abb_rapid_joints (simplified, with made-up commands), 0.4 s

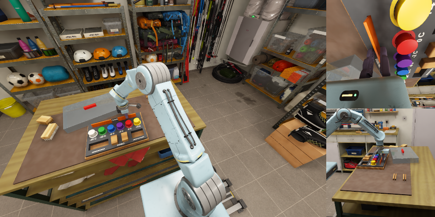R joints -10 45 17 90 -32 55 -70, 594 202 67, 0 0 -100, -100 0 0, 15. Torso joints 582. Base. Camera 16 157 672, 66 -24 -71, -35 -94 0
MoveAbsJ [-9.8,45.4,17.4,89.9,-31.6,54.9,-70.5], v10, fine, tool0;
g_MoveTo 15.0;
Set_torso [582.2];
Set_base [0.0,0.0,0.0];

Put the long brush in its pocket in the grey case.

MoveAbsJ [-9.4,42.1,18.1,88.2,-31.9,60.8,-73.5], v150, fine, tool0;
Set_base [0.0,0.1,0.0];
